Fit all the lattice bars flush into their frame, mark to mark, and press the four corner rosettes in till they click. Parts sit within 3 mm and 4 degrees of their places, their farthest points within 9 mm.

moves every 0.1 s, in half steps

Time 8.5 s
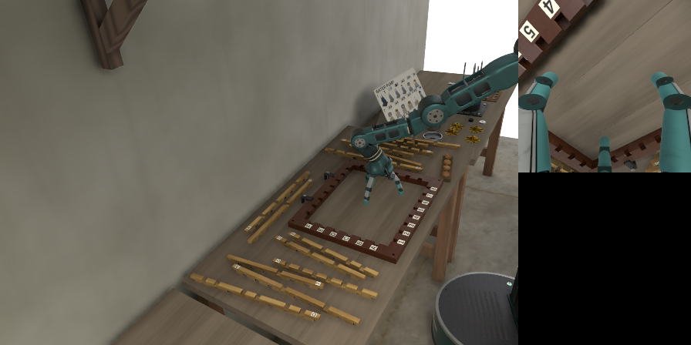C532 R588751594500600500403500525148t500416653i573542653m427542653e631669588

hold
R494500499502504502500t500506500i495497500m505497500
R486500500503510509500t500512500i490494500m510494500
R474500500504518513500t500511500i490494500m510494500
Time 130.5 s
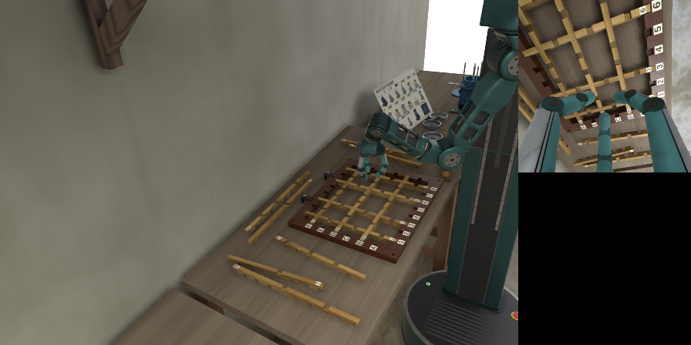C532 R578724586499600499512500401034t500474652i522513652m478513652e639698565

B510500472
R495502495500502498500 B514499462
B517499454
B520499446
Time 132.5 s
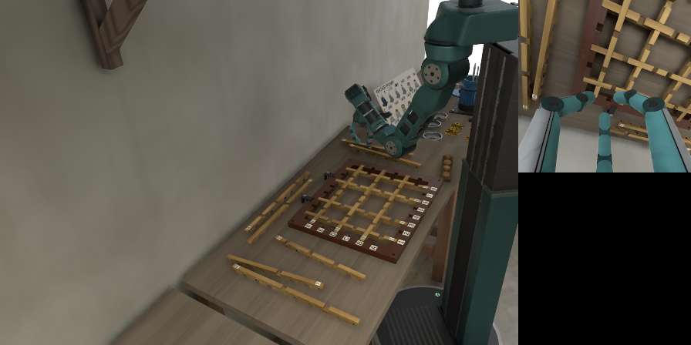C532 R587724651499600500425499433034t500474652i522513652m478513652e605698590

B514499463
B511499471
B507499480
R500500500
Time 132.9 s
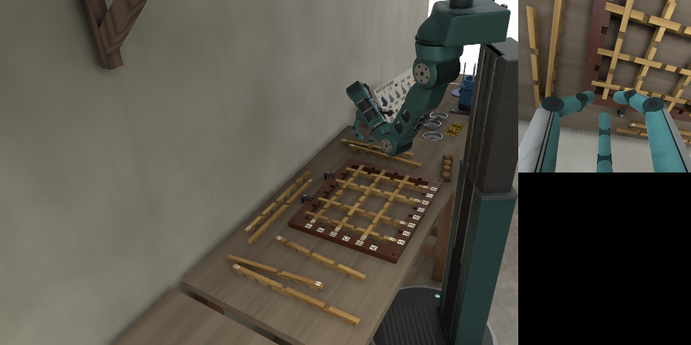C532 R590724655499600500420499440034t500474652i522513652m478513652e603698593

hold
R500498498
hold
hold
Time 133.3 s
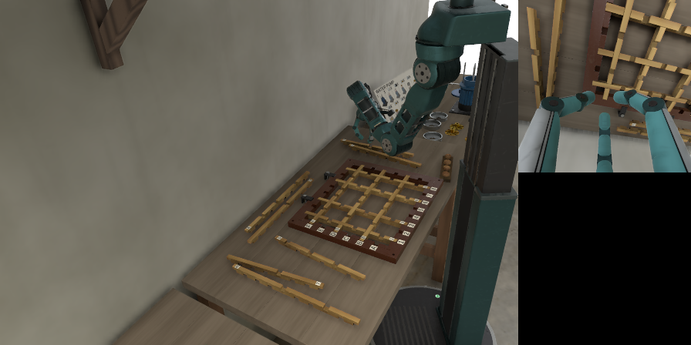C532 R591723655499600500420499440034t500474652i522513652m478513652e603698593

hold
R490504513495502507500 B500500500
R478508527490504515500
R466510539484510524500
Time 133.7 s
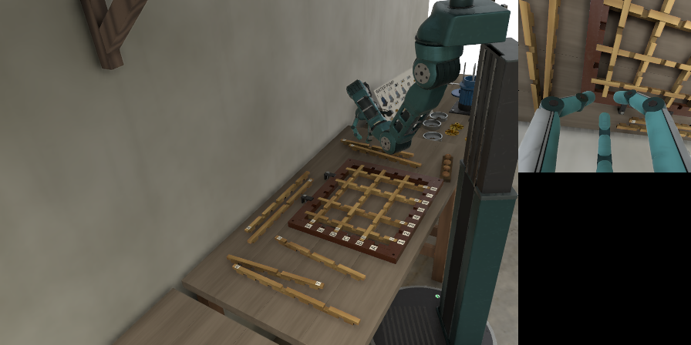C532 R589724657496600498419495441034t500474652i522513652m478513652e602696596

R457514544479514529500
R444518548476518539500
R434522547475524545500
R434524524477532547500
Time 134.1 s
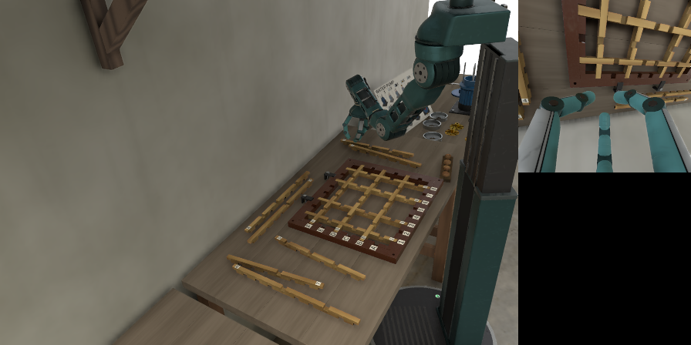C532 R577728666468593483418464455034t500474652i522513652m478513652e602689609

R436522496481540546500
R439522464487548543500
R442520443492552539500
R445520421495556536500
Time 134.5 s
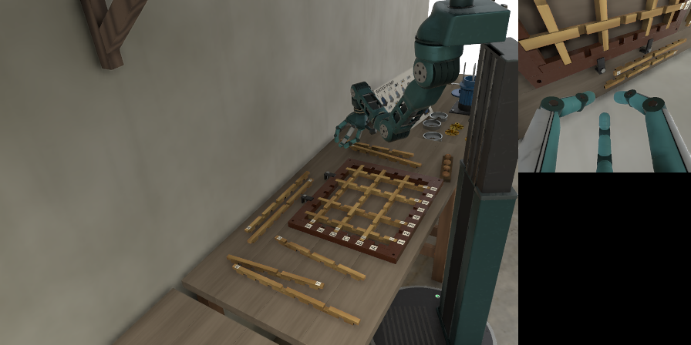C532 R563732662437577489424437486034t500474652i522513652m478513652e605693604

R447518411497558532500
R449520399500560526500
R450518391503560521500
R451516383504562517500
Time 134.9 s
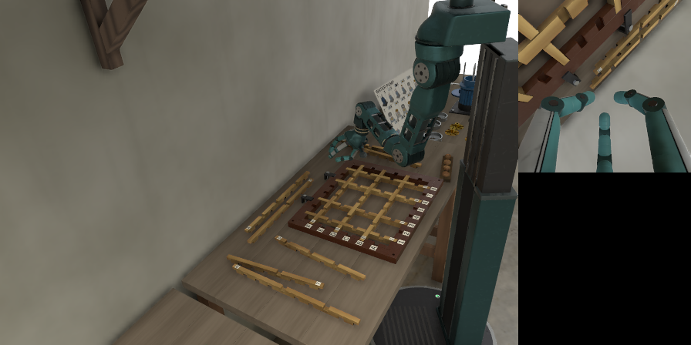C532 R552736642426564519437423515034t500474652i522513652m478513652e611704577

R453516382504564513500
R455516382501562506500
R457516384500562502500
R457516384496562497500
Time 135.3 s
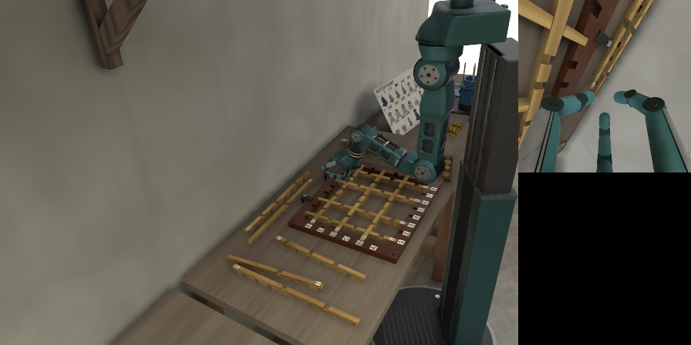C532 R543739619439560551453420538034t500474652i522513652m478513652e621706558

R455516382493562495500
R455516382485560492500
R455516384479560489500
R458516388474560488500
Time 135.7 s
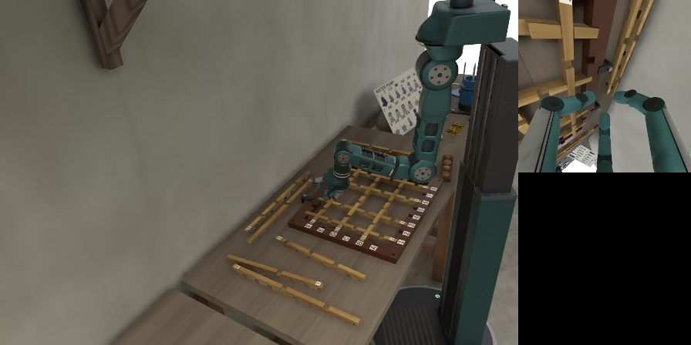C532 R535742595468568566471426561034t500474652i522513652m478513652e612706561

R462516391469558489500
R465514396463556492500
R469512400460554496500
R470512402458552500500
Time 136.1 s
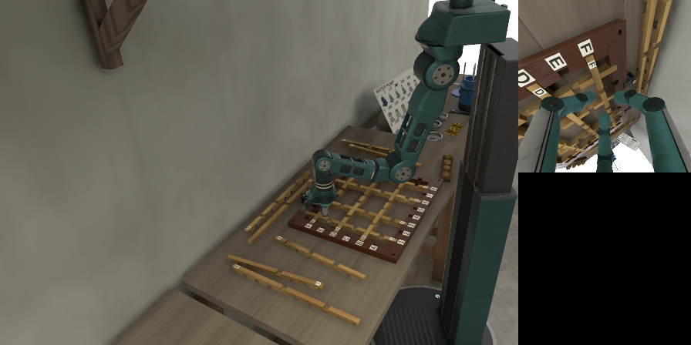C532 R530745576494581559492441580034t500474652i522513652m478513652e595703559

R472514403457552502500
R474514405459552506500
R476512405460552510500
R478512406461552514500
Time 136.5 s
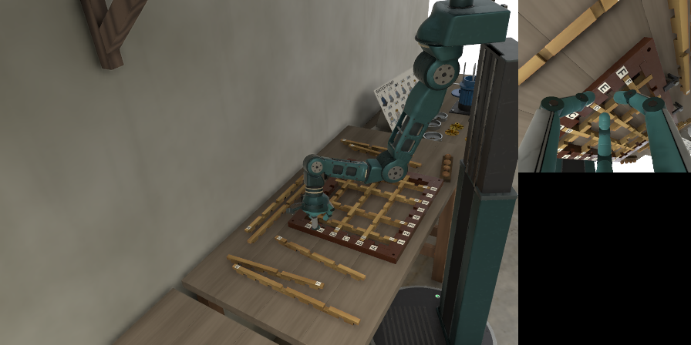C532 R525749555510594533525466590034t500474652i522513652m478513652e589701557

R480514406463550517500
R484518417467544517500
R487520427473538518500
R489526450481528515500
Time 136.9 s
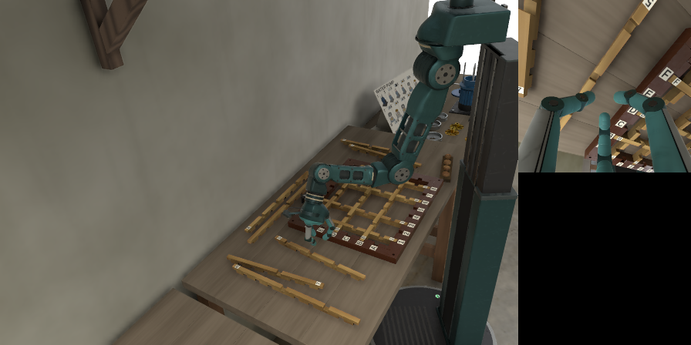C532 R521753534504600505559493580034t500474652i522513652m478513652e594703556

R493532469488518510500
R496526485495510505500
R499512496498504502500
hold
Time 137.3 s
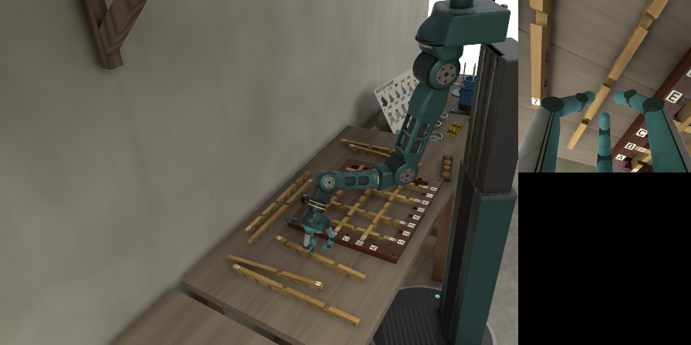C532 R520757529500600500566500575034t500474652i522513652m478513652e597703555

R500498502
hold
hold
hold
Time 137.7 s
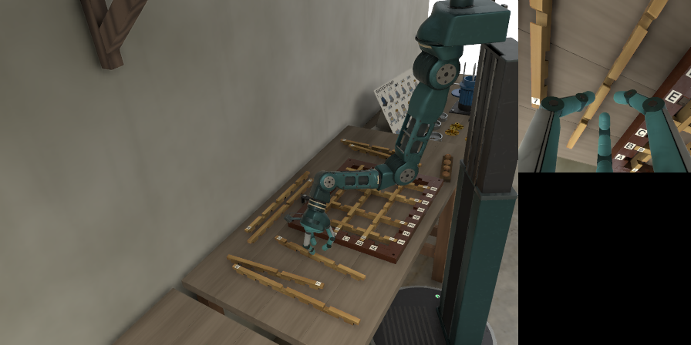C532 R521757529500600500566500575034t500474652i522513652m478513652e597703555

R500516500
R502530500500498500500
R504538501
R502534500t500502500i498499500m502499500
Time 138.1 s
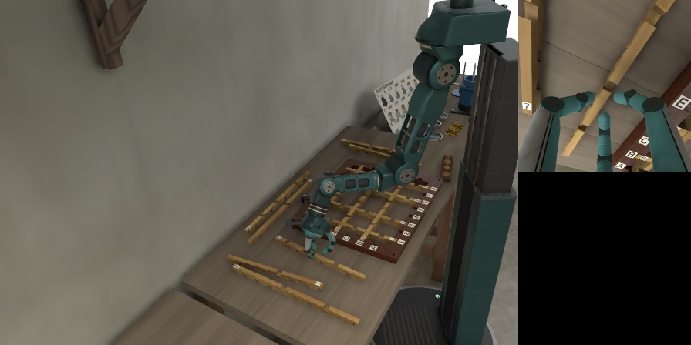C532 R521762529500600500566500576034t500474652i522513652m478513652e597703555

R502526500t500504500i496498500m504498500
R500516500t500504500
Rt500504500i496498500m504498500
R500502502t500504500i496498500m504498500
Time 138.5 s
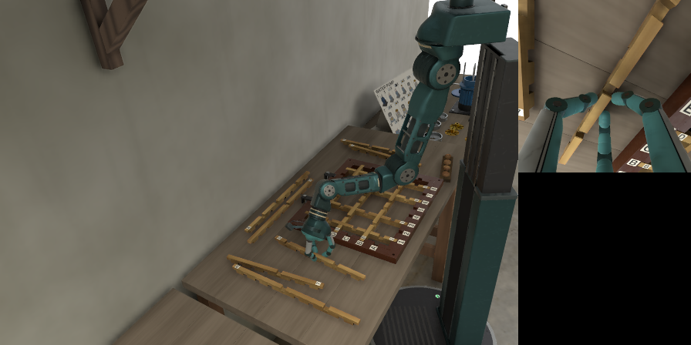C532 R521766530500600500566500576026t500479652i518510652m482511652e597703555

Rt500504500i496498500m504498500
R502500502t500499500i499500500m504497500
Rm505497500
R502500502m505497500
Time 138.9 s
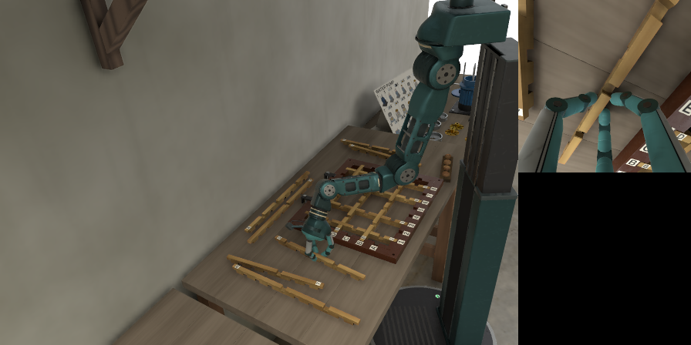C532 R521766530500600500566500576022t500478653i516509653m486508653e597703556

R502500502m506497500
Rm506496499
Rm507496499
Rm507496499
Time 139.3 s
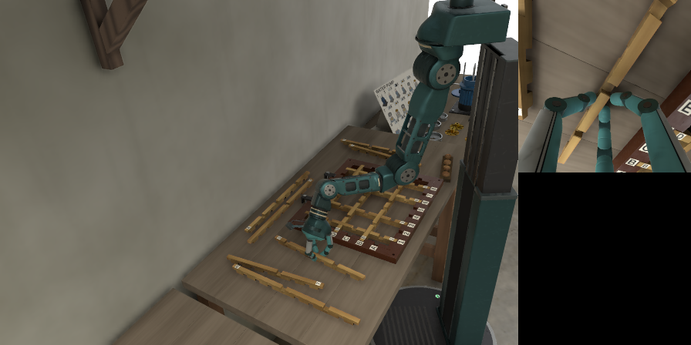C532 R521766530500600500566500576020t500477653i516509653m490506654e597704556

Rm507496499
Rt500514494i484491491m517490488
Rt500527485i470483478m530483473
Rt500536477i464479467m537478460
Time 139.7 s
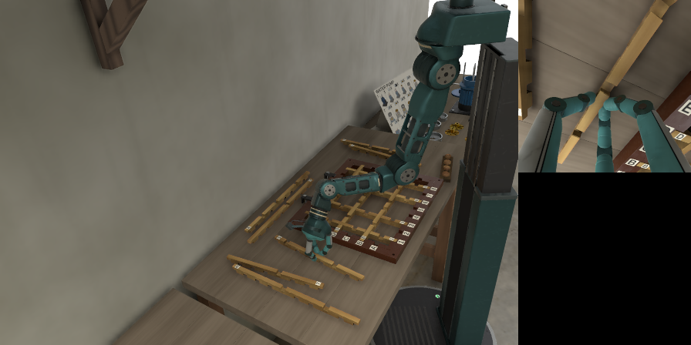C532 R521766530500600500566500576008t500477653i506503647m495503651e598704556

Rt500537477i472484474m534480464
Rt500536478i473484475m533481466
hold
Rm532481467
hold
R500496500
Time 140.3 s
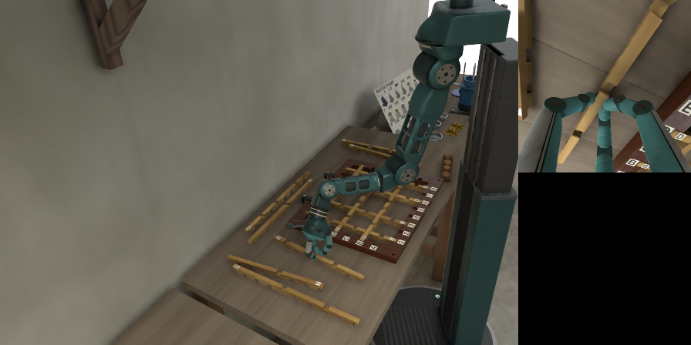C532 R521766530500600500566500576007t500477653i506503647m495503651e597704556

R500482500i473483474m532480467
R502464500i474483474m532480468
R505446507504492499500i474483474m532480468
R510438514509484495500i474482474m531480468
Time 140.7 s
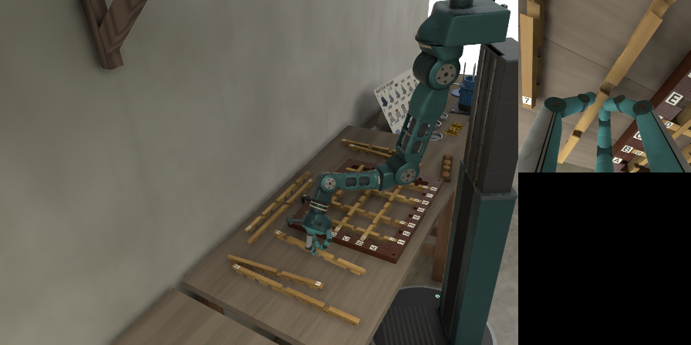C532 R522758531501600501563499578007t500477653i506503647m495503651e598704556

R518452525518470489500i474482474m531480468
R527476536525456484500i474482474m531480469
R532492543531446482500i474482474m531480469
R536498546533444485500i474482474m531480469
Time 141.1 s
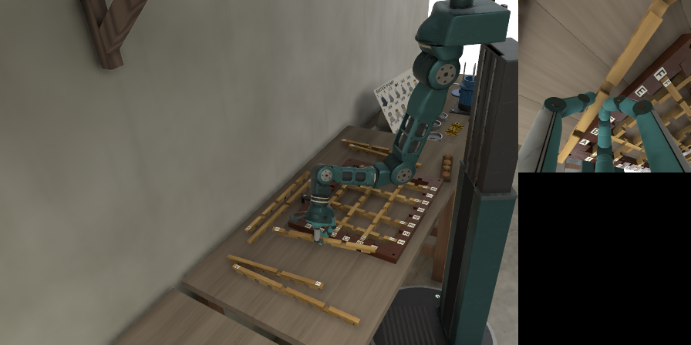C532 R528753539507598521535478591007t500477653i506503647m495503651e594703555

R535500548532442489500i474481473m531480469
R537500550531442493500i474481473m530480469
R537502552529440498500i474481473m530480470
R534502554524438500500i474481473m530480470
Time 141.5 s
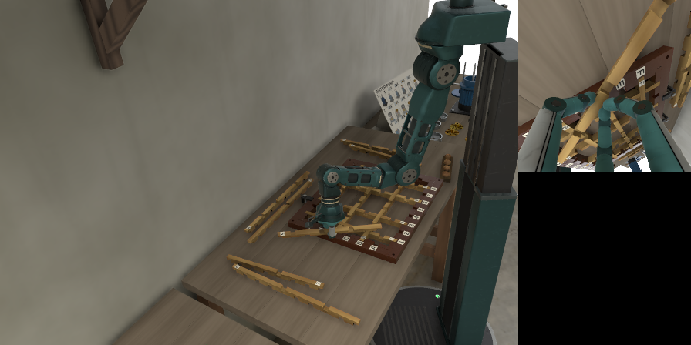C532 R535753550497591542495458591007t500477653i506503647m495503651e598704555

R534502558522436501500i474480473m530480470
R533500560517436505500i474480472m530480470
R535500560513436506500i474480473m529480471
R537500562511436506500i474480472m529480471
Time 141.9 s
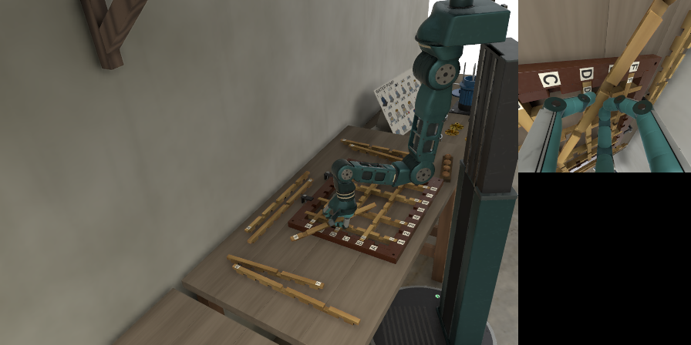C532 R541753562473585545458447574007t500477653i506503647m495503651e612706558

R539502565509434505500i474480472m529480471
R539500565509434505500t501536477i474480472m529480472
R543500561507432505500i474480472m528480472
R546500560505432505500i474479471m528480472
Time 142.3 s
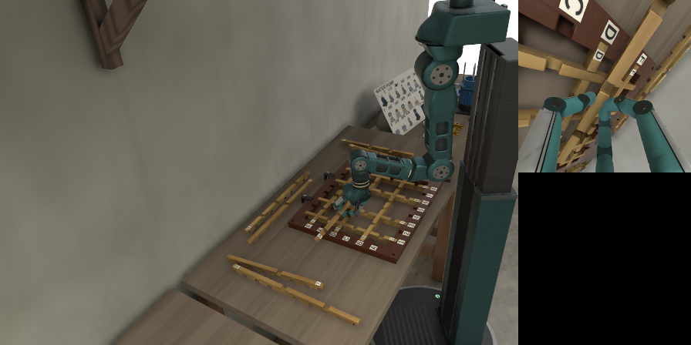C532 R549753575451582531432442545007t500477652i506503647m495503651e628706559

R548500558503432505500i474479472m528480473
R550500558504434503500i474479471m528480473
R552500556502434500500i474479471m527480473
R552500554501432496500i474479471m527480474
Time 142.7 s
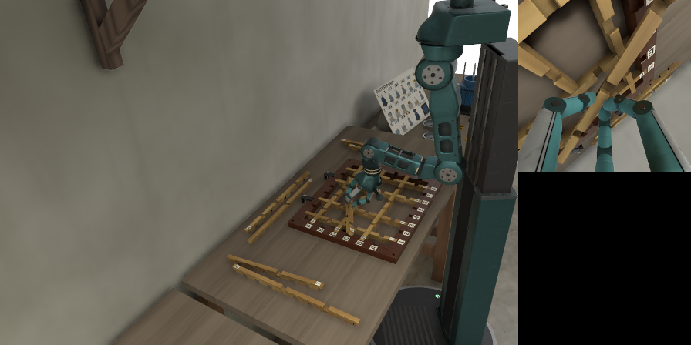C532 R558753585441580509421441514007t500477652i506503647m495503651e635705551

R553500552501432492500i474479471m527480474
R551500548504434486500i474479471m527480475
R550500546507436481500t501536477i474479470m526480475
R546500541510438475500t501536477i474479470m526480475
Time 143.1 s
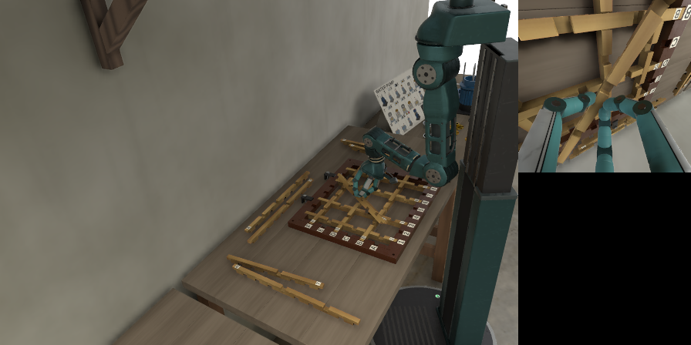C532 R569753594450585484419447475007t500477652i506503647m495503651e628706551

R539498534515442470500t501536477i474478470m526481475
R532498527520446465500t501536477i474478470m526481476
R527498520526452461500t501536477i474478470m525481476
R524498516530456462500t501536477i474478470m525481477
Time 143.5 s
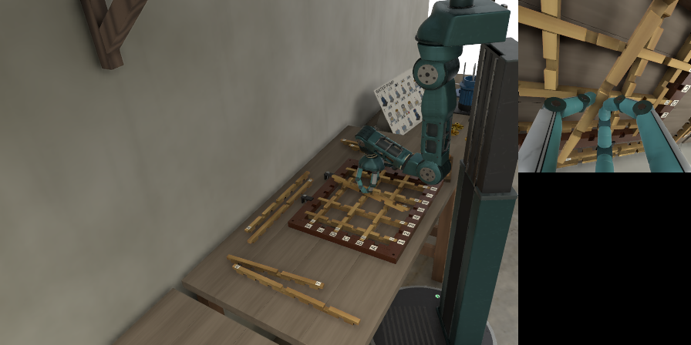C532 R578753600478596482426472439007t500477652i506503647m495503651e624706555

R519502511531462468500t501536477i474478470m525481477
R515510508528468476500t501536477i474478469m525481477
R513522506521478483500t501536477i474478469m524481478
R509530505514486490500t501536477i474478469m524481478
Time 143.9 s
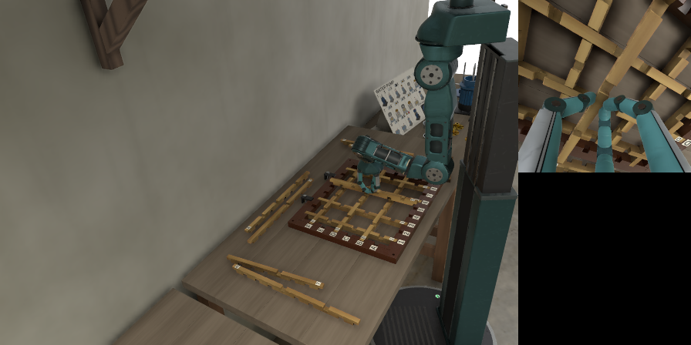C532 R582755603499600498439498421007t500477652i506503647m495503651e627706555

R504524503t501536477i474478469m524481478
R500510500502498498500t501536477i474477469m523481479
Rt501536477i474477469m523481479
Rt501536477i474477469m523481480
